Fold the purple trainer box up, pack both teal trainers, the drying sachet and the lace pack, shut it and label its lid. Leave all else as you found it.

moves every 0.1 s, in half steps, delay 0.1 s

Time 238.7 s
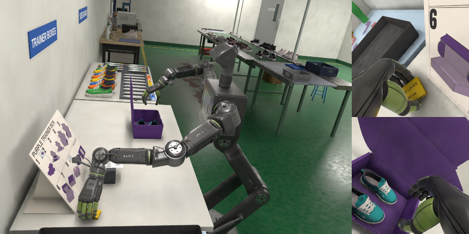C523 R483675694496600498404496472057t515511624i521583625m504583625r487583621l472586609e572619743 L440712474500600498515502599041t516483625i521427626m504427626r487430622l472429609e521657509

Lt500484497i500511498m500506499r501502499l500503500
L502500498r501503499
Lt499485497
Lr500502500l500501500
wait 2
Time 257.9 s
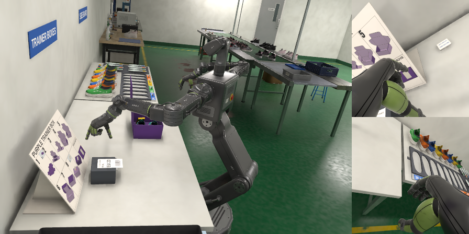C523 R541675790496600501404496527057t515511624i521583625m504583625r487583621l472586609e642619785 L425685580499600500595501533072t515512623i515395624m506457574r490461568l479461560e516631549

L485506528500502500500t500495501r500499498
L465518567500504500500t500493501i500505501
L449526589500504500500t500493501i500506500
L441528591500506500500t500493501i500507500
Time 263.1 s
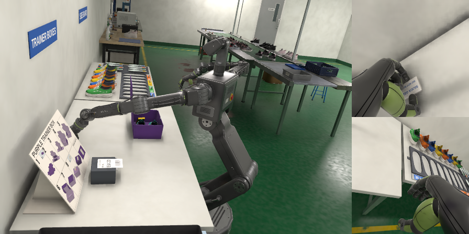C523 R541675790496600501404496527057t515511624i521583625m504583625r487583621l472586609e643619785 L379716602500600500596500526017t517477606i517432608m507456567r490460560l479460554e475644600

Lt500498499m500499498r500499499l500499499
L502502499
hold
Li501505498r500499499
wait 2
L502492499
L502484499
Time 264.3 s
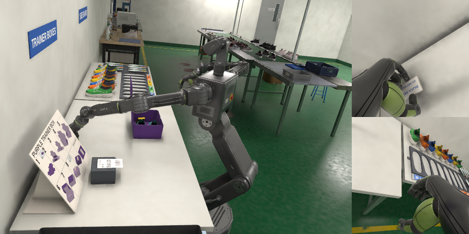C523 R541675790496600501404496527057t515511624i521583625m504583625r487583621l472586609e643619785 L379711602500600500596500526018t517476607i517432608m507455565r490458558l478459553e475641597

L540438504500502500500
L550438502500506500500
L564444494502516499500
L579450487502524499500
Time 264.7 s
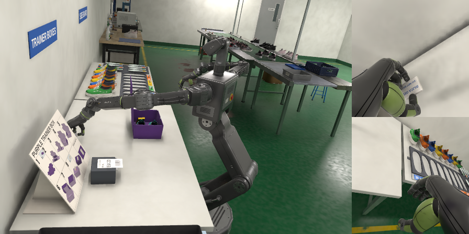C523 R541675790496600501404496527057t515511624i521583625m504583625r487583621l472586609e643619785 L387700603500600499597500525018t517476607i517432608m507455565r490458558l478459553e480631583

L588454483502530499500
L590458483502534499500
L592460483502534499500
L592458483502534499500
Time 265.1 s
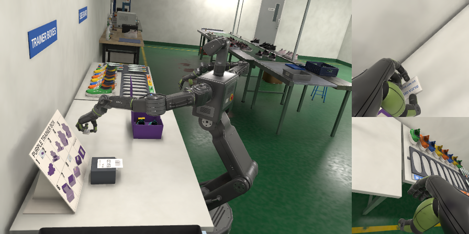C523 R541675790496600501404496527057t515511624i521583625m504583625r487583621l472586609e642619785 L407690599499600500600501501018t517476607i517432608m507455565r490458558l478459553e495628563

L591458481501534497500
L583462483501532497500
L553476489502522499500
L519490497
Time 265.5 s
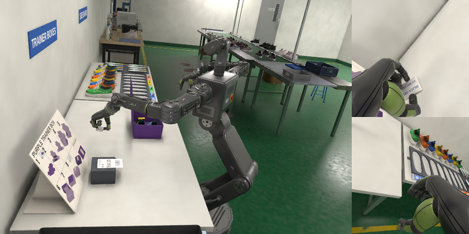C523 R541675790496600501404496527057t515511624i521583625m504583625r487583621l472586609e642619785 L425682595500600501598501479018t517476607i517432608m507455565r490458558l478459553e513629551

hold
L498500501
L500500500499500498500
hold
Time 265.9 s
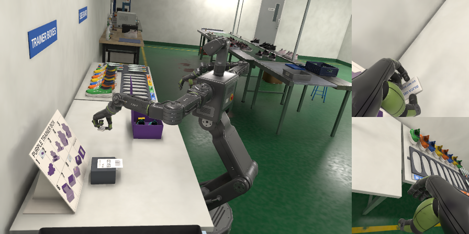C523 R541675790496600501404496527057t515511624i521583625m504583625r487583621l472586609e642619785 L426682595500600501597500476018t517476607i517432608m507455565r490458558l478459553e515630549

B499499503
B497495511
B495489524
B493483537
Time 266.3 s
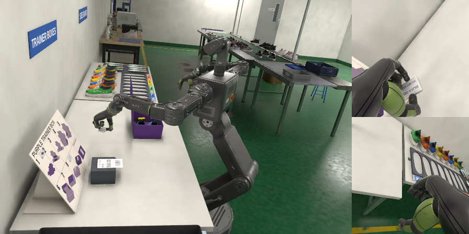C523 R540675789496600501403496525057t515511624i521583625m504583625r487583621l472586609e642619786 L427682593501600501598499478018t517476607i517432608m507455565r490458558l478459553e517630549

B490478548
B488474557
B487470565
B486467571
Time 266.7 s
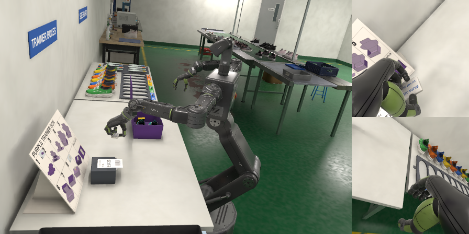C523 R529675789496600500401496509057t515511624i521583625m504583625r487583621l472586609e632619799 L450682577500600501600500494018t517476607i517432608m507455565r490458558l478459553e541630547

B486466574
B486465576
B486465575
B486467573
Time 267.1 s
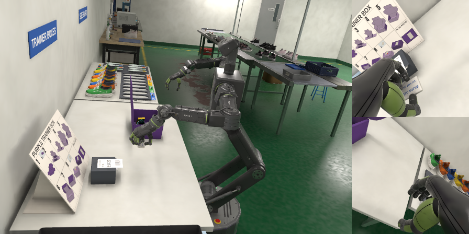C523 R515675784496600499401496487057t515511624i521583625m504583625r487583621l472586609e613619817 L486682560500600501599500517018t517476607i517432608m507455565r490458558l478459553e580630552

B486469568
B488472561
B490477551
B491482541
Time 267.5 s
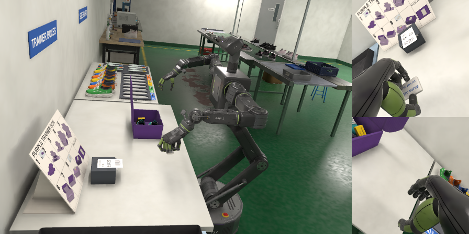C523 R504675778496600498406496467057t515511624i521583625m504583625r487583621l472586609e592619830 L519682553500600501593500536018t517476607i517432608m507455565r490458558l478459553e615630564

B493487530
B496492517
hold
hold
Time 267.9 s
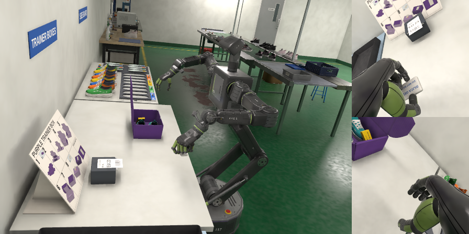C523 R500675775496600498408496460057t515511624i521583625m504583625r487583621l472586609e581619834 L532682551500600501590500543018t517476607i517432608m507455565r490458558l478459553e630630571

hold
hold
hold
hold
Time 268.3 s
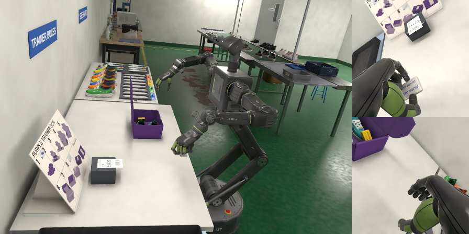C523 R499675775496600498408496460057t515511624i521583625m504583625r487583621l472586609e582619835 L532682551500600501590500543018t517476607i517432608m507455565r490458558l478459553e630630571

L485498542500514500500t498498499r499499499
L469500581500530500500
L463500596500536500500
L461500596500536500500
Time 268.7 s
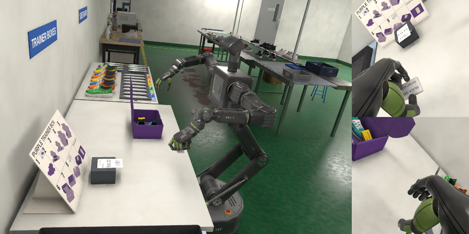C523 R500675775496600498408496460057t515511624i521583625m504583625r487583621l472586609e582619835 L529682559500600501595500533018t516476607i517432608m507455565r490458557l478459553e628629571

L464500595500536500500
L464500595502536500500
L464500595502536500500
L464500595500536500500
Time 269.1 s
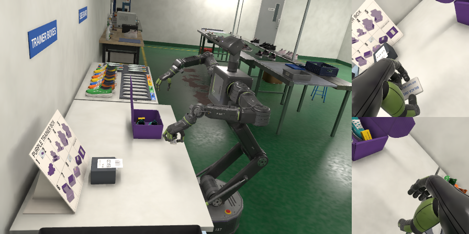C523 R499675775496600498408496460057t515511624i521583625m504583625r487583621l472586609e582619835 L520682580501600501600499506018t516476607i517432608m507455565r490458557l478459553e620628570

L466500595500536502500
Re500502500 L464500595502536502500e438488501
L466500593502534500500
L464498593500534500500
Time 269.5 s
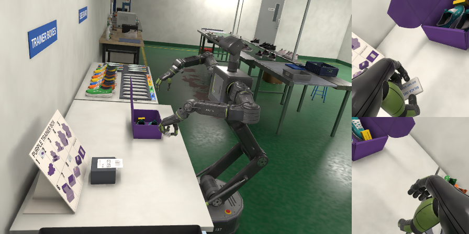C523 R499675775496600498408496460057t515511624i521583625m504583625r487583621l472586609e582619835 L511683604500600500597500475018t516476607i517432608m507455565r490458557l478459553e607627569

L466500593500536500500
L464500593502536500500
L464500593502536500500e424494521
L464500593502536502500e423494527
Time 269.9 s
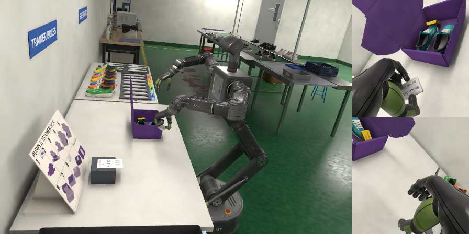C523 R499675775497600498408496460057t515511624i521583625m504583625r487583621l472586609e582619835 L504683624501600500587499451018t516476607i517432608m507455565r490458557l478459553e591626572

Re500496500 L464498593500534502500e419498534
L466498591500534500500e420500538
L466498593502536500500t501498499
L466502593502536500500
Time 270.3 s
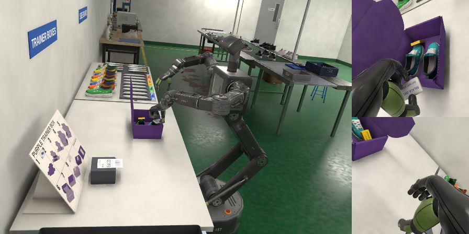C523 R499675775497600498408496460057t515511624i521583625m504583625r487583621l472586609e582619835 L495683645501600500571499429018t516476607i517432608m507455565r490458557l478459553e573625580

L466500593500536502500
L466500593500534502500
L466500593502534500500e430512569
L464498593502536500500e430512581
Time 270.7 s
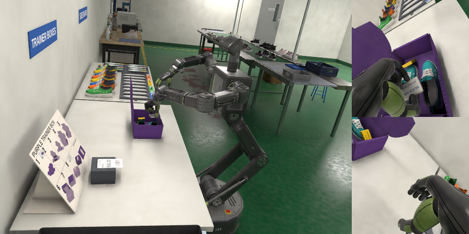C523 R499675775497600498408496460057t515511624i521583625m504583625r487583621l472586609e582619835 L489684663501600499552499415018t517477607i517432608m507455565r490458557l478459553e556628592

L464498591502536502500e437514585
L470500586502532502500
L483498552500520502500
L496498518
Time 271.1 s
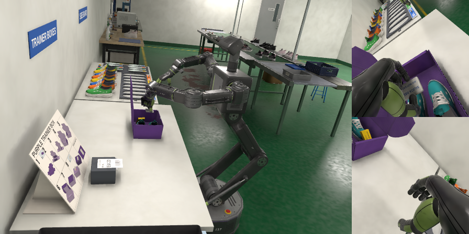C523 R499675775497600498408496460057t515511624i521583625m504583625r487583621l472586609e582619835 L480684685501600500526500403018t517477607i517432608m507455565r490458557l478459553e542631610

hold
hold
hold
hold
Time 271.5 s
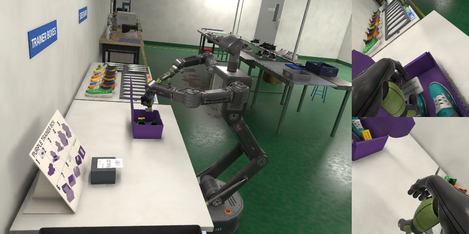C523 R499675775496600498408496460057t515511624i521583625m504583625r487583621l472586609e582619835 L480684685500600500525500403018t517477607i517432608m507455565r490458557l478459553e541632613

L498524500500502500500
L495548497500504500500
L497554497
L498546498
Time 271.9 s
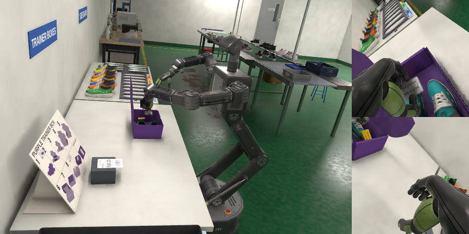C523 R499675775497600498408496460057t515511624i521583625m504583625r487583621l472586609e582619835 L479691685500600499523499403018t517477607i517432608m507455565r490458557l478459553e541635614

L500542498
L502538498
L502522498
hold
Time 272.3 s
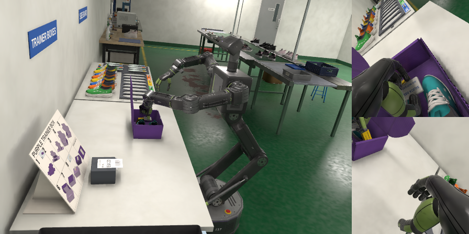C523 R499675775497600498408496460057t515511624i521583625m504583625r487583621l472586609e582619835 L479700685500600500523499403018t517477607i517432608m507455565r490458557l478459553e541641616

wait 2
L502500498
L502504498
L502506498
L502508500e499500504
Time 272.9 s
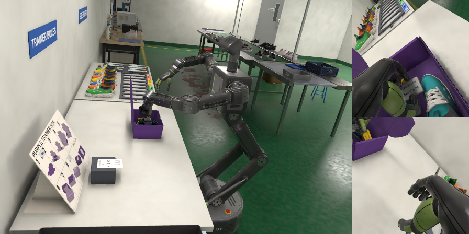C523 R499675775497600498408496460057t515511624i521583625m504583625r487583621l472586609e582619835 L479701685500600499523499403018t517477607i517432608m507455565r490458557l478459553e541642616

L502508500e499500504
L502508498e499504504
L504508499e499508504
L502508498e499506504
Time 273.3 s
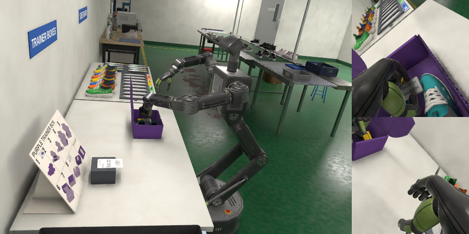C523 R499675775497600498408496460057t515511624i521583625m504583625r487583621l472586609e582619835 L479703685500600500523500403018t517477607i517432608m507455565r490458557l478459553e541642616

L502510498e499506504
L502498498
hold
hold
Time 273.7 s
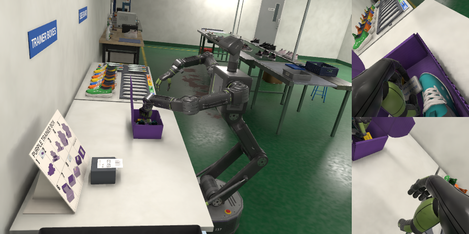C523 R499675775497600498408496460057t515511624i521583625m504583625r487583621l472586609e582619835 L479705686500600499523499403018t517477607i517432608m507455565r490458557l478459553e541643617

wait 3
Lt499498499
Lt499499499i500502499
Lt500501500i500499500
L503496497t500503500i500498500
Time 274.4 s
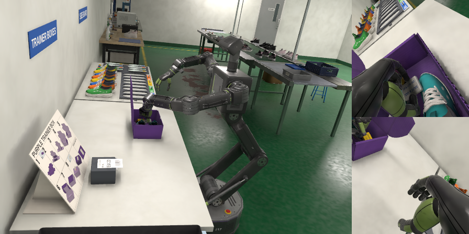C523 R499675775497600498408496460057t515511624i521583625m504583625r487583621l472586609e582619835 L479704686500600499523499403018t517477607i517432608m507455565r490458557l478459553e541643617

Lt500505501i500496500
Lt499506500i499492500m500501503r500500502l500500502
L502498500m500501505r500502503l501502503
Lm500500506r500502504l501502503
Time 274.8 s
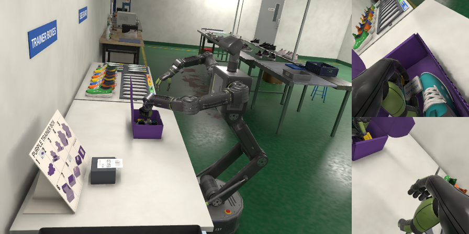C523 R499675775497600498408496460057t515511624i521583625m504583625r487583621l472586609e582619835 L479704685500600499523499403025t517482607i517427608m507456566r490458558l478459553e541643616

Li500499500m500500505r500500502l501501503
Lm500500504r500500502l500501502
Lr500500502l500500502
Lr500500502l500500502
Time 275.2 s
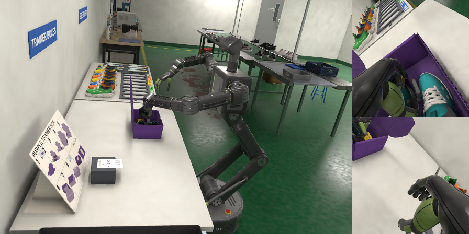C523 R499675775497600498408496460057t515511624i521583625m504583625r487583621l472586609e582619835 L479704685500600499523499403029t516484607i516423608m507456572r490459562l479461557e541643617

Lr500500502
Lr500500502l500500502
hold
Lt500499500r500500501
L502482498r500501501
L502458498
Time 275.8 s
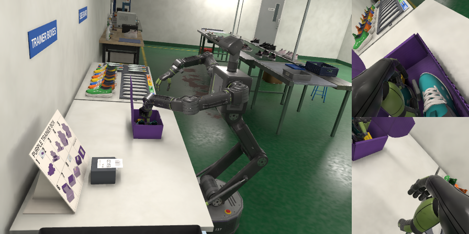C523 R499675775497600498408496460057t515511624i521583625m504583625r487583621l472586609e582619835 L479704685500600499523499403029t516483607i516423608m507456574r490459565l478461560e541643617

L505434495502502500500m500500501
L510416492504502501500
L531416480512500502500
L556430467523500505500e548486418
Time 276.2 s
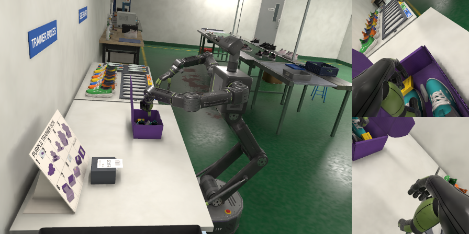C523 R499675775497600498408496460057t515511624i521583625m504583625r487583621l472586609e582619835 L480689685499600502523502403028t516483607i516423608m507456574r490460566l478461560e541637613

L554458466523500505500
L526482481
hold
hold
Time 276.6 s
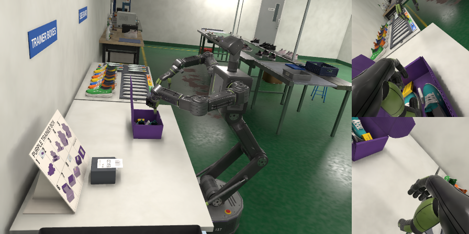C523 R499675775496600498408496460057t515511624i521583625m504583625r487583621l472586609e582619835 L488682680496599514522514404028t516483607i516423608m507456575r490460566l478461560e550636600

L502498500
hold
hold
Lt501502504i499497506m499500505r500500501
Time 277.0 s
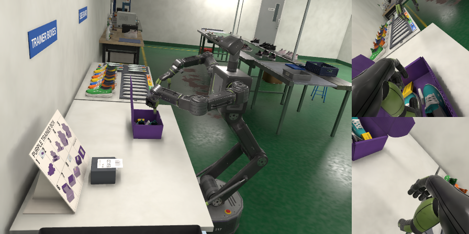C523 R499675775497600498408496460057t515511624i521583625m504583625r487583621l472586609e582619835 L488682680497599514522514404028t516483607i516423608m507456575r490460566l478461560e549636600

Lt502510513i500487515m499496522r500501515l501502506
Lt501520516i502478515m498474543r499490540l501498528
Lt497525510i504481508m498451541r497452552l497472546
Lt498518503i505490502m498444524r498438536l492440535
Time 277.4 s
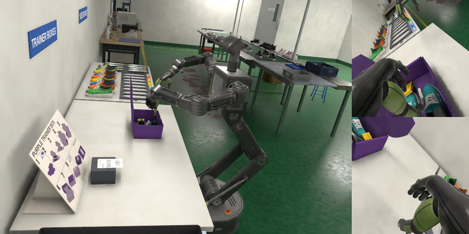C523 R499675775497600498408496460057t515511624i521583625m504583625r487583621l472586609e582619835 L488682680497599514522514404061t518499623i517403624m504442612r489457598l480463581e549636600

Li503496500m500468506l493440511
Lt500503499i502497499m500484500r500476499l497468496
Lr500489498l500490496
L502504498i500498500l500495497
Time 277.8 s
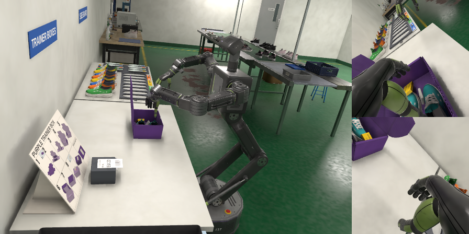C523 R499675775497600498408496460057t515511624i521583625m504583625r487583621l472586609e582619835 L488682680497599514522514404096t516512623i521395624m503396625r487397622l472400605e549636600

L504524499r500498500
L506542501
L506548501
L504544501
